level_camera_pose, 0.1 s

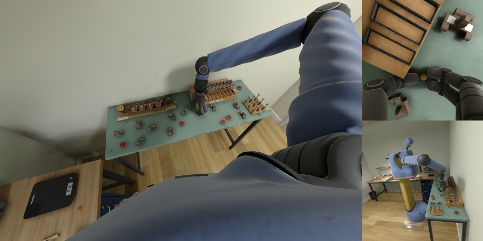R 115 727 555, 1 100 -1, 64 -1 -77, 17, tips 0 -21 159, 15 19 160, -15 19 160. Base. Head -16 57. Camera 1533, 0 84 54, 100 0 0
R529682389501600499564499423017t500500500i500500500m500500500 B500500500 E500500

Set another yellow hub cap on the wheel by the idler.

R529683389501600500564499423010t500504500i500495500m500495500
